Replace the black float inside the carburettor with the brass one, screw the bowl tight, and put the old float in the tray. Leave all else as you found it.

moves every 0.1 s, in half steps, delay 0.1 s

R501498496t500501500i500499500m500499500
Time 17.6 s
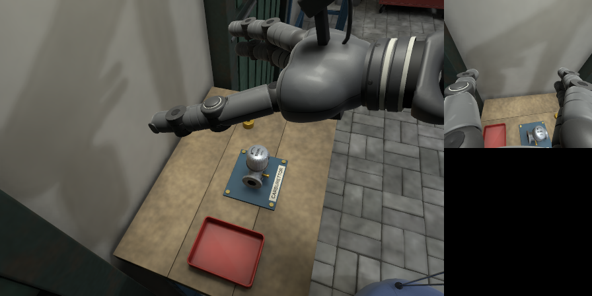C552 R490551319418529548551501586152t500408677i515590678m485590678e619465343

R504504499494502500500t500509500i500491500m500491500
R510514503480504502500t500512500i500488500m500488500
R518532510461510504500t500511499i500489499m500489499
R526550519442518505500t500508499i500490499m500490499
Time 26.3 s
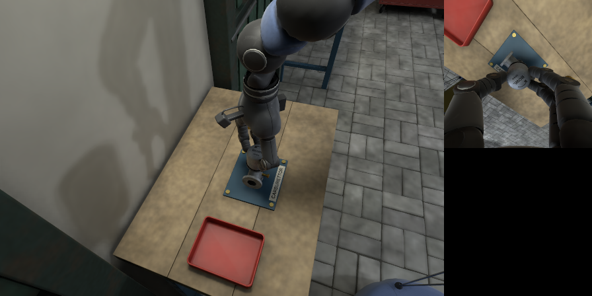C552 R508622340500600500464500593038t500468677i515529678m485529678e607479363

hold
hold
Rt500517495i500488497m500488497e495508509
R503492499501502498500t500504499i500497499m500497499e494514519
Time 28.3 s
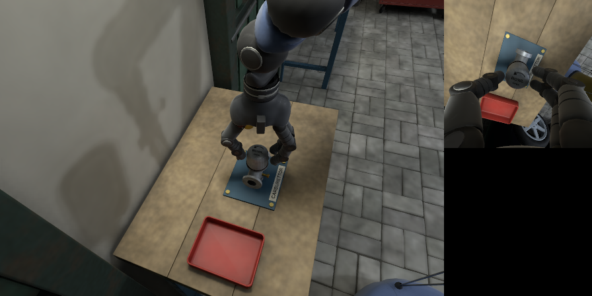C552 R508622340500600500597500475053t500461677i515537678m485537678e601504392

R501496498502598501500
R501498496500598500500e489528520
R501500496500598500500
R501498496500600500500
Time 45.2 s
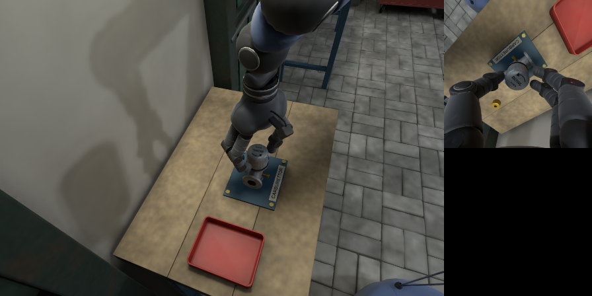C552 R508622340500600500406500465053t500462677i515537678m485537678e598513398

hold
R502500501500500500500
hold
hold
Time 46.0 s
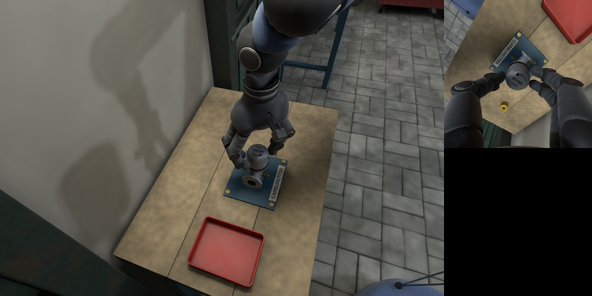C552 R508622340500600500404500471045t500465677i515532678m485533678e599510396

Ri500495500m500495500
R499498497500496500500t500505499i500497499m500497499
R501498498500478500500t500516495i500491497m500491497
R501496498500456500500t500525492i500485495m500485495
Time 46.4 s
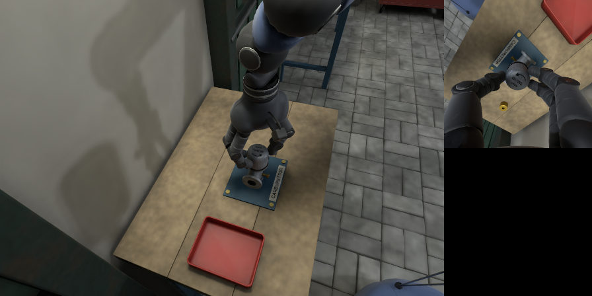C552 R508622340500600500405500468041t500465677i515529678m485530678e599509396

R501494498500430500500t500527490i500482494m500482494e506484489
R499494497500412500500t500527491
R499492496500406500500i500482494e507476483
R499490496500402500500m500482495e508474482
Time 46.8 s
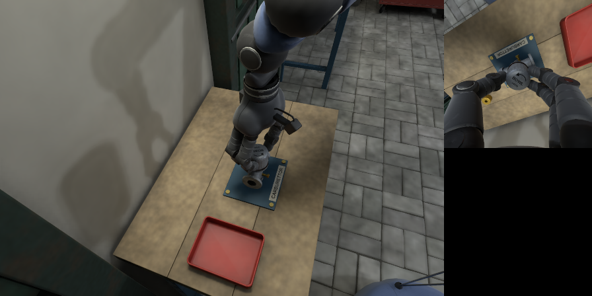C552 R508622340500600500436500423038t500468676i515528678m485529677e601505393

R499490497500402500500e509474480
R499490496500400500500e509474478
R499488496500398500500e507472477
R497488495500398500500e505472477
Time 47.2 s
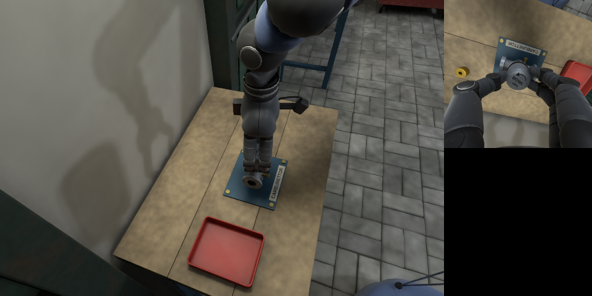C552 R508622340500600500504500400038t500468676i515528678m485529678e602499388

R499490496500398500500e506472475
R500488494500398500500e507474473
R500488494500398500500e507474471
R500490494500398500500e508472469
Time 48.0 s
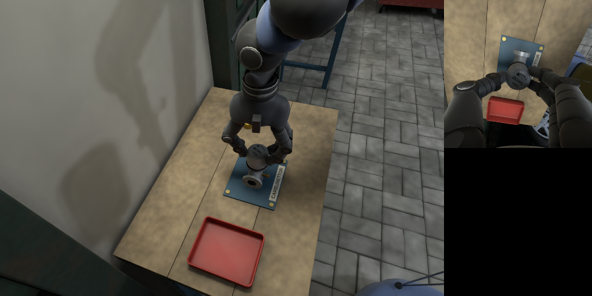C552 R508621340501600500600499498038t500468676i515528678m485529678e605487375

R502488494500398500500e503474463
R502488494500398500500e503474463
R504488495500398500500e504474461
R504488495500398500500e503476457
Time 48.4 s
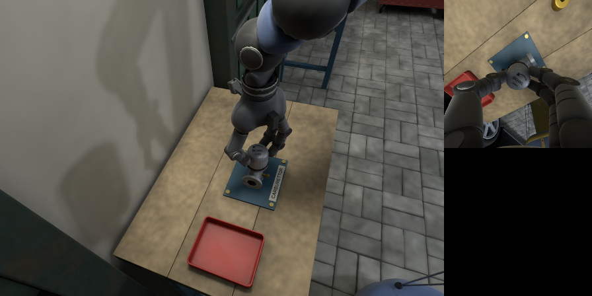C552 R507621340500600500574500568038t500468676i515528678m485529678e606481367

R503488497500398500500e503478457
R503488497500398500500e501478456
R503488497500400500500
R503488497500412500500t500524491i500482494m500482494e499496489
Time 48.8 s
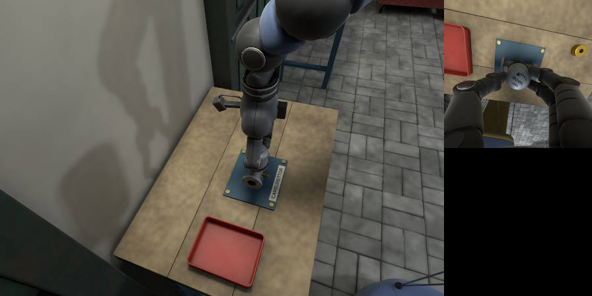C552 R507621340500600500507500600038t500468676i515528678m485529678e607476358

R503488499500428500500e497516528
R503488499500454500500e497520537
hold
hold
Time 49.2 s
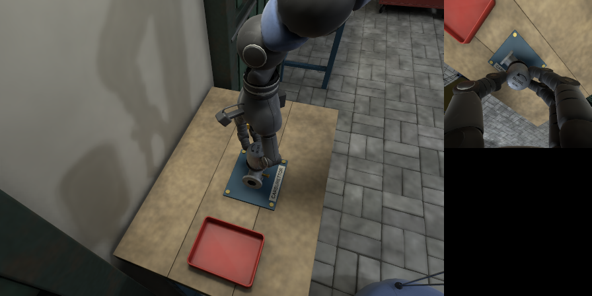C552 R508620340500600500463500593038t500468676i515529678m485529678e608478362

R499500496
hold
hold
hold
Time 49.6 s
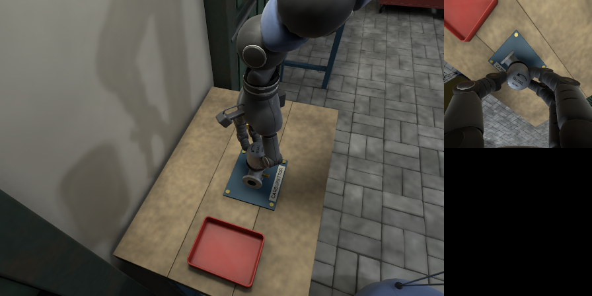C552 R508620340500600500463500593038t500468676i515529678m485529678e607479362

R502498501
hold
hold
hold
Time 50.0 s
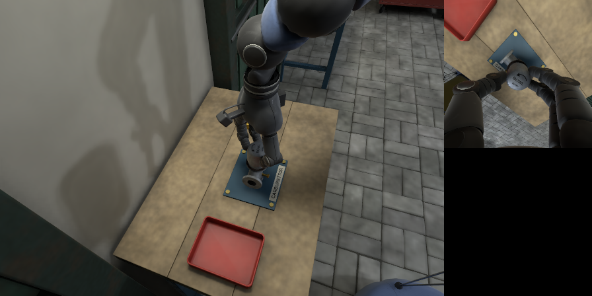C552 R508620340500600500463500593038t500468676i515529678m485530678e607479362

R501482496e499508516
R501468496e503512530
R499458497e507512532
R493456502500498500500e502516528
R469466513e480530531
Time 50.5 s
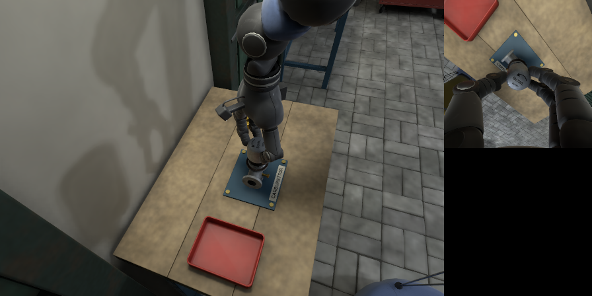C552 R508614340500600500463500593038t500468676i515529678m485530678e610481369

R442486524501496498500e452550533
R426516535501496498500e431560524
R421540538500496500500e429556507
R428558534502496501500e429554498
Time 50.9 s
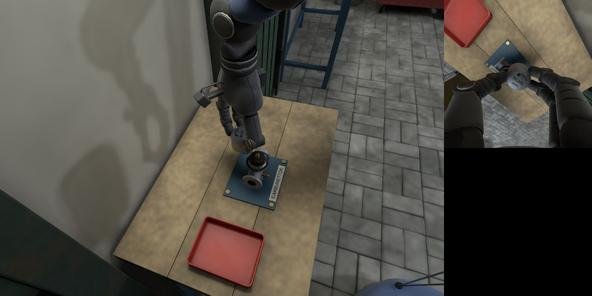C552 R495614347501600499461501592038t500468676i515529678m485530678e598491373

R441572527e433554500
R460580521501498503500e443554507
R475582511
R491568503
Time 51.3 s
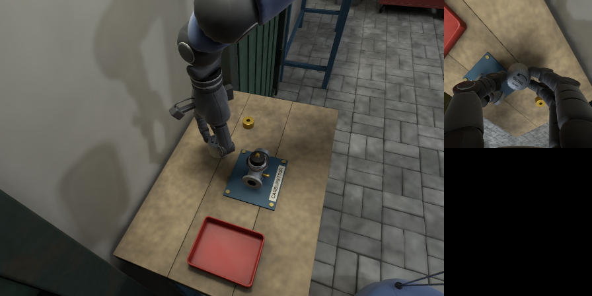C552 R483630353501600500459501591038t500468676i515529678m485530678e586502374

R498548499
R501528496
R501516496
R501506496
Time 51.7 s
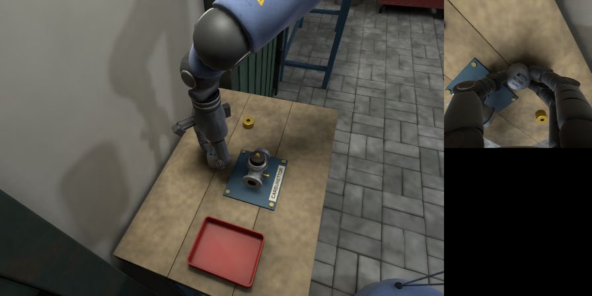C552 R482640354500600500459500591038t500468676i515529678m485530678e583506376

hold
R501498498
hold
Rt500518495i500486496m500485496
Rt500506499i500495499m500495499
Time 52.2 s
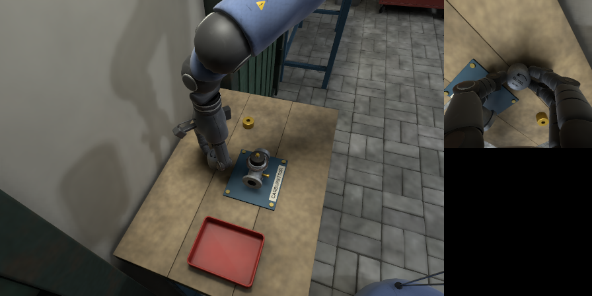C552 R482641354500600500459500591038t500468676i515529678m485529678e583506376

R501498498500498500500t500499500i500501500m500501500
Rt500498500i500502500m500502500
R501496496t500497500i500503500m500503500
R501484496i500503500m500503500
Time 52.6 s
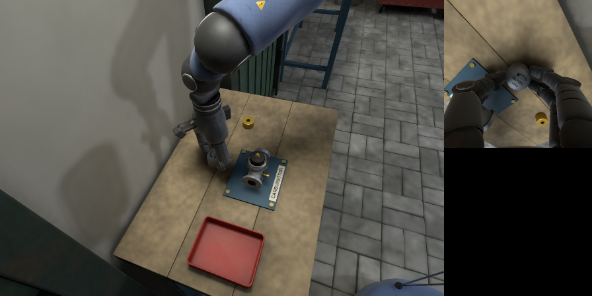C552 R482641354500600500458500591044t500465677i515531678m485532678e583506376

R503468497500502500500
R505450497502502501500t500500499i500502500m500502500
R509436492503502505500i500502500
R529428482502506513500t500501500
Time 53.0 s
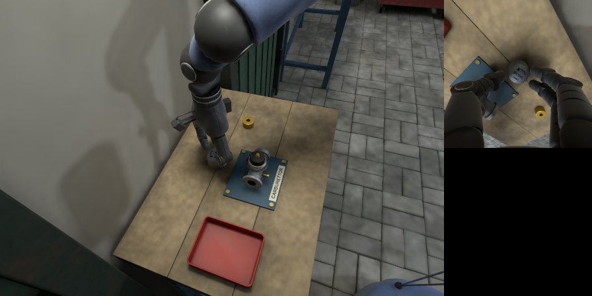C552 R483632353498600501459499591047t500464676i515534678m485534678e588501375

R551426472503510522500t500500501e583464548
R566434464505510531500e595480572
R569444461504512533500e595486570
R569456461502512532500
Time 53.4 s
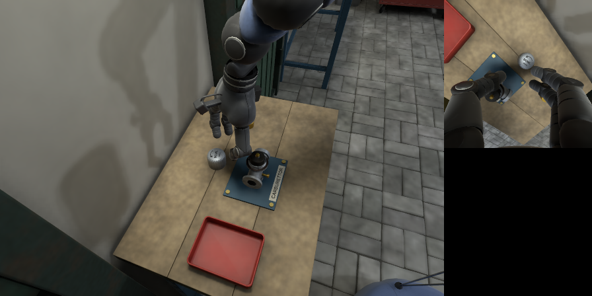C552 R495618347478597505468488594048t500464677i515535678m485535678e608494387

R565466460502512532500
R555488467502508526500
R541508475501506517500
R521530486499504508500
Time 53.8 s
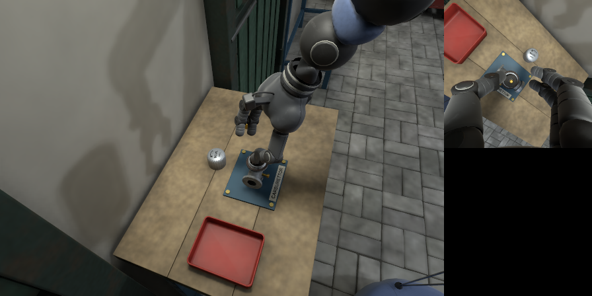C552 R507615340459591509478481596048t500464677i515535678m485535678e620492393

R506540494
R501538498e482518509
R501524498e489512507
R503508497e496508507
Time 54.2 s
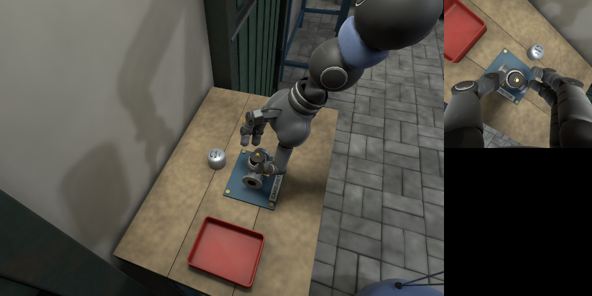C552 R507623340458590509479481596048t500464677i515535678m485535678e617495394

Re498506506
R501498498
hold
hold
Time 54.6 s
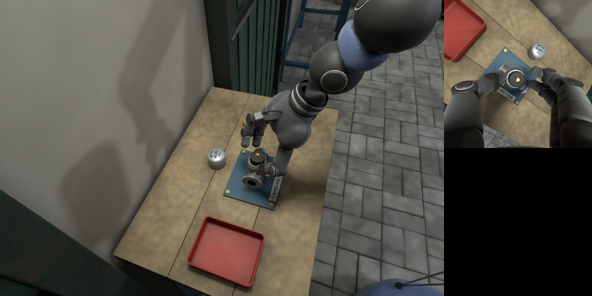C552 R507623340458591509479481596048t500464677i515535678m485535678e617495395

hold
R501498496
R499498496
hold
hold
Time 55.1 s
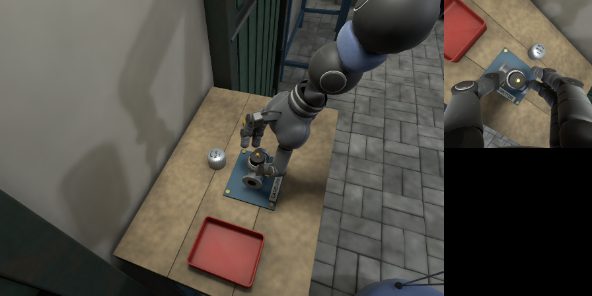C552 R507623340458591509479481596048t500464677i515535678m485535678e617495394

hold
Rt500510500i500498500m500495502
hold
hold
Rm500494501
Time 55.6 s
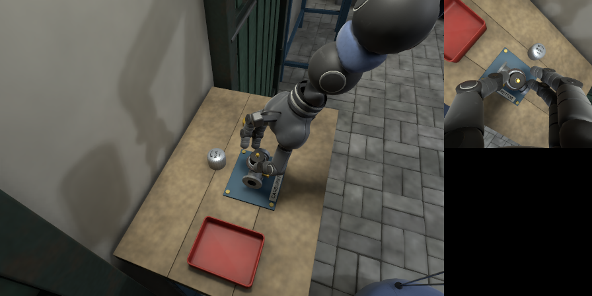C552 R507623340458591509479481596036t500473677i515533678m485531680e617495394

Rt500502499m500493500
Rt500503499m500492500
Rt500504498m500492499
Rm500491499
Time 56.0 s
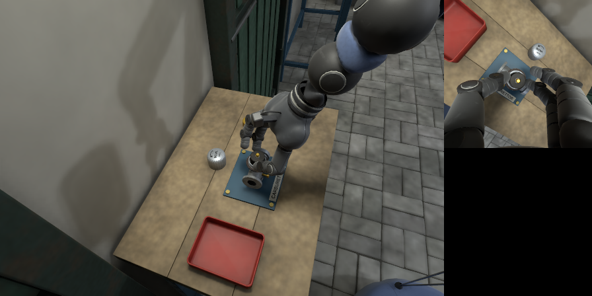C552 R507623340458591509479481596033t500474677i515533678m485525681e617495394

Rt500504498m500491498
hold
Rt500505499
hold
R501496496t500506500
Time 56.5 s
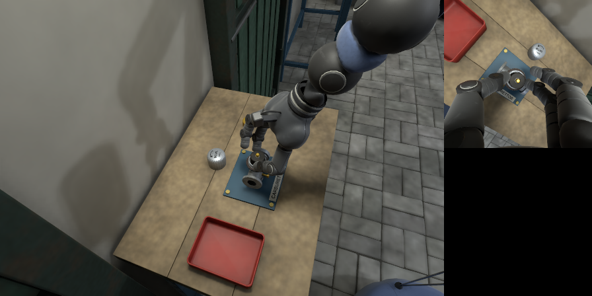C552 R507623340458591509479481596032t500473676i515533678m485523681e617495394

R501488496
R501478498
R501470498
R501466498
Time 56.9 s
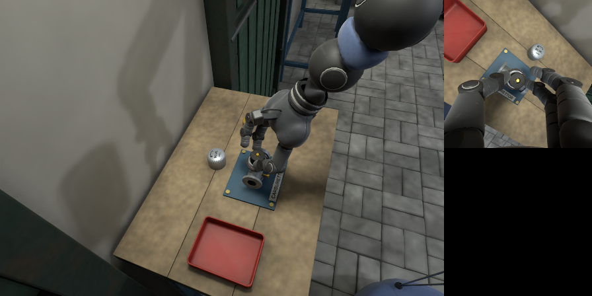C552 R507620340458591509479481596032t500474677i515533678m485523681e619494394

R501466496
R500468494500498500500e514488496
R492472479500494500500
R483478461500490500500
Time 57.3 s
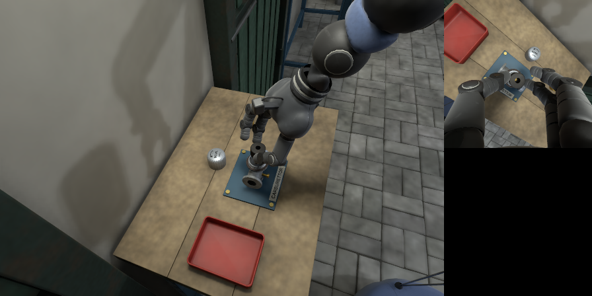C552 R507614339458590508478481596032t500474678i515533678m485524681e621491393

R470494436501484498500
R462512416501478498500e443508469
R459526405500474500500e433514466
R459532405500474500500e431520467
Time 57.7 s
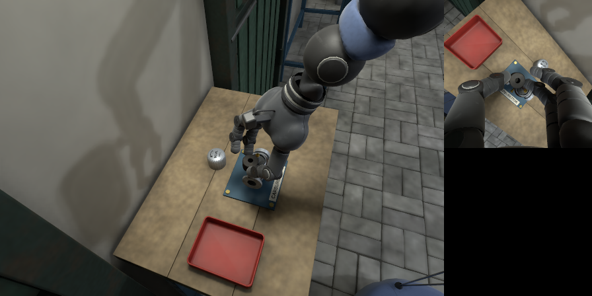C552 R500614325459591503465481592032t500474678i515533678m485524681e610491385

R460536408499474502500e430524469
R460540409497474501500e430528469
R463542413497476501500
R466544422499478502500
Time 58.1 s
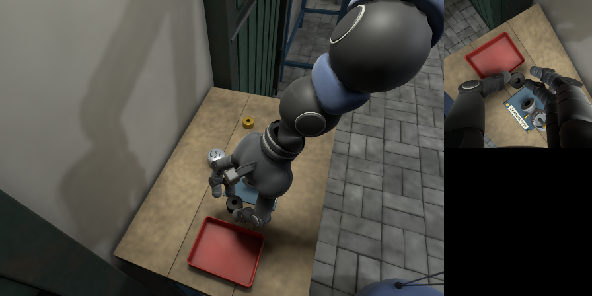C552 R491623305459591495448482583032t500474678i515533678m485524681e595496376

R476538444499484504500
R486528466499490504500
R496514486
R500502494
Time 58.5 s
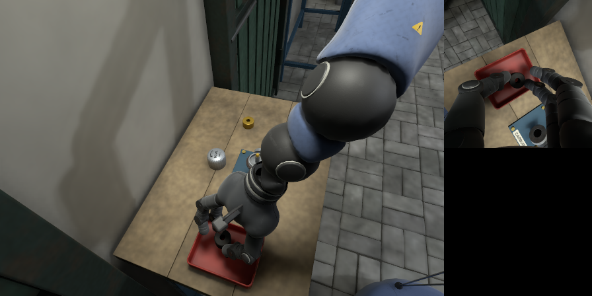C552 R486631294458590490440481578032t500474678i515533678m485524681e587500373

hold
hold
R503514499
R503528499
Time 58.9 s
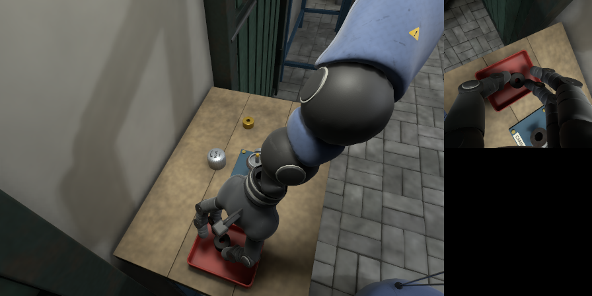C552 R486631294458590490440481578032t500474678i515533678m485524681e586501374

R503536499
R501536496e481520500
R501530496e485516500
R503518497
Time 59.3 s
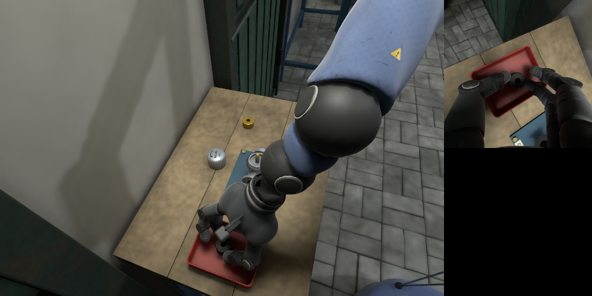C552 R486639294458590490440481578032t500474678i515533678m485524681e583505373

R503506499
hold
R501500498
hold
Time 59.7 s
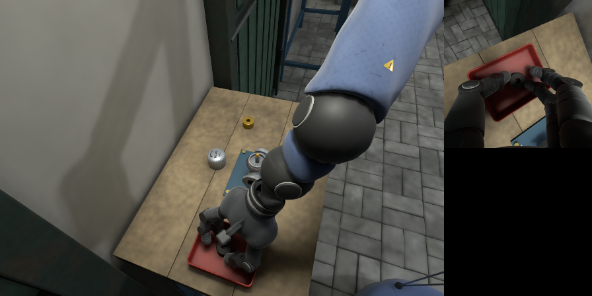C552 R486641294458590490440481578032t500474677i515533678m485524681e583505374

Rt500500499m500494498
Rt500500499m500498500
Rt500499500i500501500m500501500
Rt500499500i500503500m500503500
R501496498t500497500i500504500m500504499
R501482498t500496500i500505500m500504499
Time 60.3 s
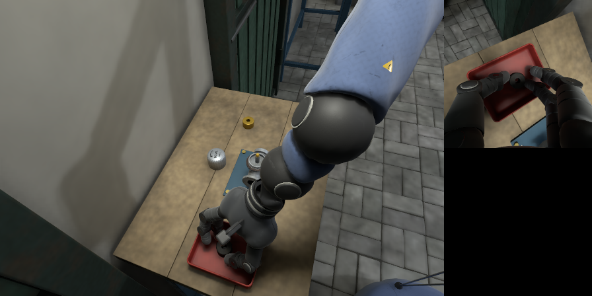C552 R486641294458590490440481578036t500472677i515534678m485526681e583505374

R501464498t500494500i500504500m500510499
R504448508500502500500t500497500i500501500m500506499
R506438521501506498500i500497500m500503498
R513438552501512498500t500500499i500495500e549472524
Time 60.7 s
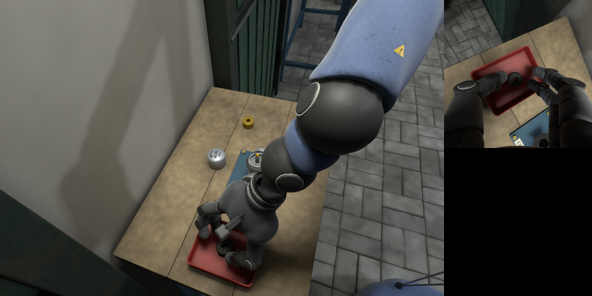C552 R487633296458590490441481578046t500467677i515538678m485533680e588500375

R517446579501518498500i500494500m500499499e559476538
R520456595501520498500e561484547
R521464599501522498500e557488545
R522470602501524498500e556492543
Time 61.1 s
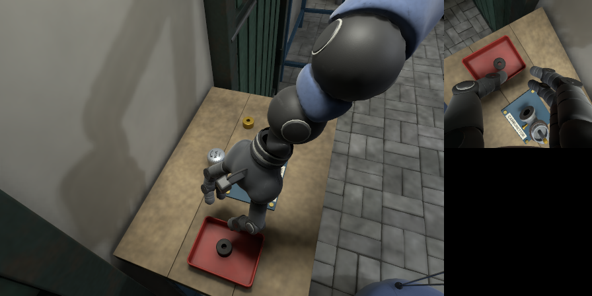C552 R490622314458591496451482585043t500467676i515532678m485532678e602496384

R522474602503524499500m500499500e554496542
R520478601503522499500e550500541
R522482602502524501500e550502539
R522488602502524501500e547506538
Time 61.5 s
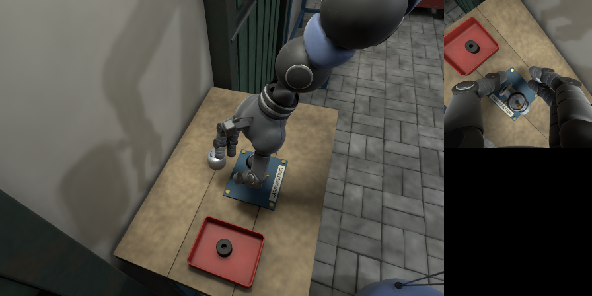C552 R495617337459591503467482593042t500467676i515531678m485531678e614495393

R522490603502524501500e545514544
R522496603502524501500e538540565
R522504602501524503500e534546563
R520514601503522503500e532554565
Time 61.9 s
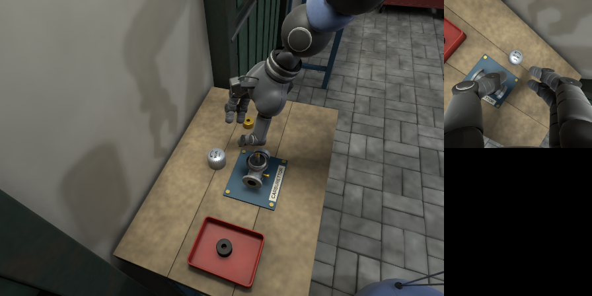C552 R500616360459591510484482597042t500467676i515531678m485531678e624501405

R521520597503522503500e527562565
R520540588501520503500
R517554573501516503500e511562550
R509552543504510501500e497566543
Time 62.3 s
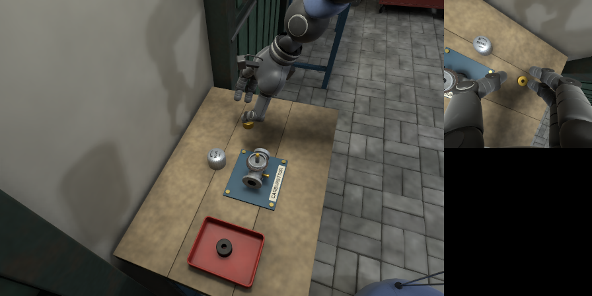C552 R504623382459590517499481598042t500467676i515531678m485531678e630514418

R503538516e491550529
R502520501502502501500
hold
hold
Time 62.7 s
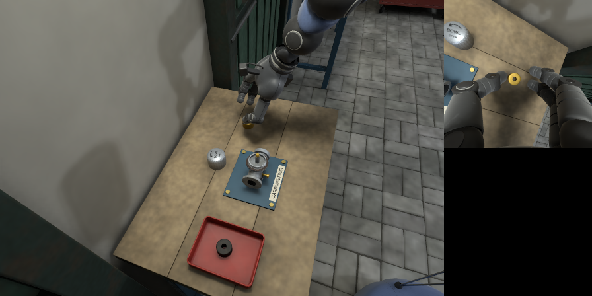C552 R505631386460589519503480598042t500467676i515531678m485531678e628520421

hold
R498508499t500498500i500502500m500502500
R498522499
R500534500m500502500
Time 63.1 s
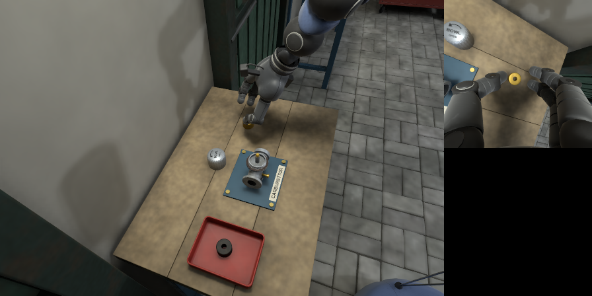C552 R505632386459589519503480598044t500466676i515532678m485532678e627521422

R501538498
R501532496
R501522496
R501508496
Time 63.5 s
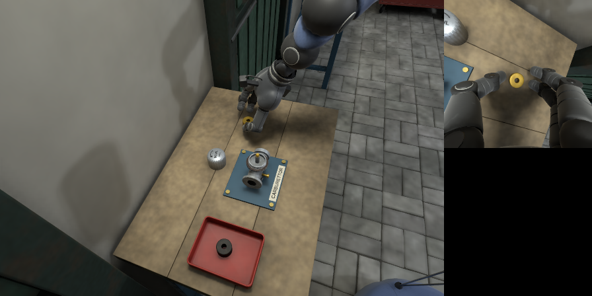C552 R505641386460589519503480598046t500465676i515533678m485533678e625525423

hold
R501496498
hold
Rt500504501m500496501
Rm500497501
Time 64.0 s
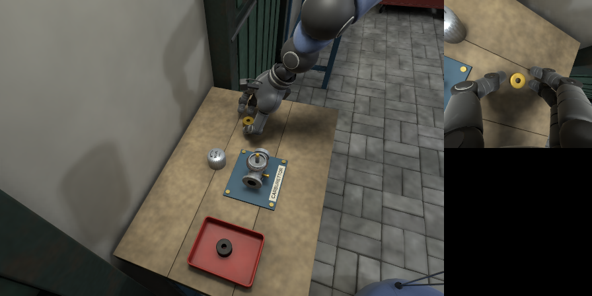C552 R505641386460589519503480598045t500465677i515533678m485533679e625525423

Rt500505500
Rt500506500m500497501
Rm500497501
Rt500504500m500496501
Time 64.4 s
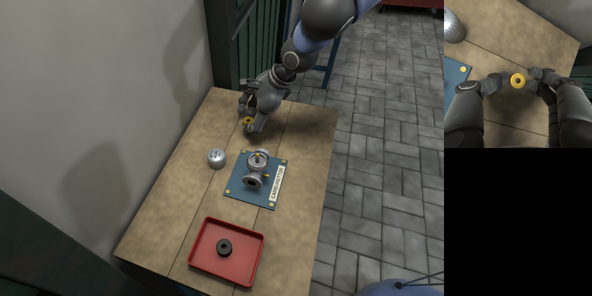C552 R505641386459589519503480598036t500472677i515533678m485529680e625525423

Rm500495500
Rm500495499
Rm500494499
Rt500501499m500493498
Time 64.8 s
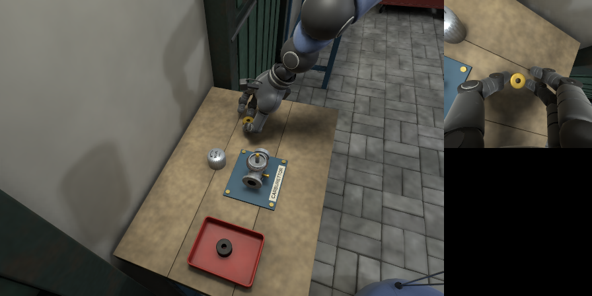C552 R505641386459589519503480598033t500473677i515533678m485525680e625525423

hold
hold
Rt500504498
R501494496t500505498
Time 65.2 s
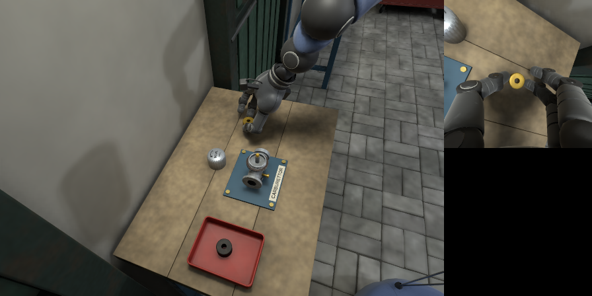C552 R505641386459589519503480598033t500473677i515533678m485523679e625525423

R501484496t500506498
R500468494
R502448482500498500500e510474488
R503434463500496500500
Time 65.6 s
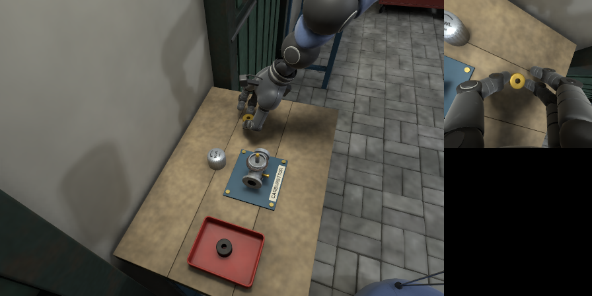C552 R505635385459589519502480598032t500474676i515533678m485524680e627522422

R504428440501492498500
R504432422501488498500
R503438413500486500500
R504446409500486500500e489464469
